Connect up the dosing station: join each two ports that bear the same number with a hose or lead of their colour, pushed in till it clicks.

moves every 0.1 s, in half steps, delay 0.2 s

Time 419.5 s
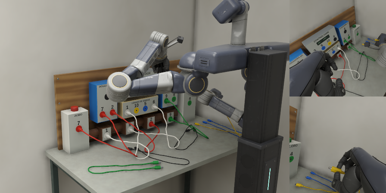C515 R594639737503572569563445555001t518535606i518557608m506546561r490544555l478543550e636653654 L526587659532594512527503404013t517473606i517433608m506457574r490460566l479461560e474580571

B506551551
Rm500499501r500500501l501499501 B506555555
B505553554
B504548548
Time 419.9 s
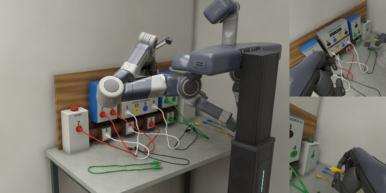C515 R561638723494572569555444562001t518535606i518557608m506546562r489544555l477543550e612653646 L503587637530594516539503408013t517473606i517433608m506457574r490460566l479461560e464581541

B504538539
B503525527
B501510512
hold
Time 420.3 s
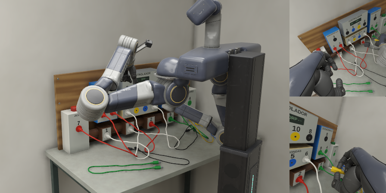C515 R529638705485572568546444569001t518535606i518557608m506545562r489544556l478542551e594653637 L485587611528594521551503414013t517473606i517433608m506457574r490460566l479461560e458580516

hold
hold
hold
hold
